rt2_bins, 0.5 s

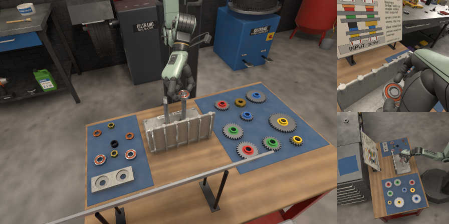R 518 143 185, 16 30 -94, 87 -49 -1, 24, tips 23 26 130, 22 84 131, 8 54 76, -14 51 68. Base. Camera 1082 241 666, -68 -20 -70, -23 97 -6

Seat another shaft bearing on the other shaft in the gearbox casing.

0 128 128 94 128 128 128 234 128 128 128 128 128 128 128 128 128 128 128 128 128 128 128
